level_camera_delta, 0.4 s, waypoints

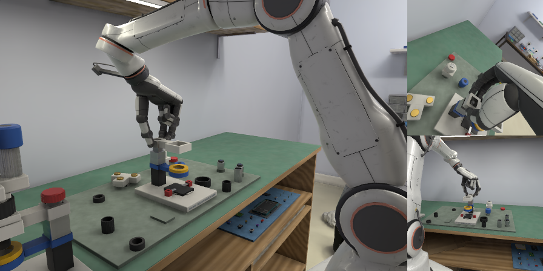R -136 190 832, 3 100 -2, 58 0 81, 31, tips 22 42 176, 33 94 177, 9 94 177, -15 61 80, -31 60 72. Base. Camera 359, 0 21 98, 100 -1 0

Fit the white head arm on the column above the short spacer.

R500515499500500500485t504535487i498481494m499483493r500500500l501500500
